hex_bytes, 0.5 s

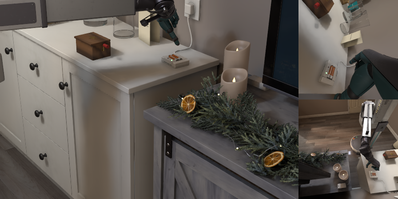R 84 573 1703, 43 88 20, -27 -8 96, 58, tips 15 -5 122, 16 99 120, 6 36 87, -8 32 78, -18 32 70. Camera 698, 0 44 90, 100 -1 0

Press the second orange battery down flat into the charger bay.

done
